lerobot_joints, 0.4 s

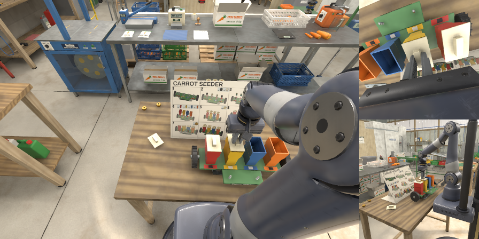R joints 9 10 110 0 61 -10, 365 -51 196, -1 0 -100, 0 100 0, 13. Torso joints 534. Base. Camera 18 156 716, 65 2 -76, 4 -100 0
{"j1.pos": 9.5, "j2.pos": 10.3, "j3.pos": 109.5, "j4.pos": 0.0, "j5.pos": 60.9, "j6.pos": -9.6, "grip.pos": 11, "t1.pos": 533.7, "forward.pos": 0.0, "left.pos": 0.0, "turn_left.pos": 0.0}

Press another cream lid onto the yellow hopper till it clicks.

{"j1.pos": 9.4, "j2.pos": 12.2, "j3.pos": 111.1, "j4.pos": 0.0, "j5.pos": 57.5, "j6.pos": -9.5, "grip.pos": 0, "t1.pos": 533.5, "forward.pos": 0.0, "left.pos": 0.1, "turn_left.pos": 0.0}
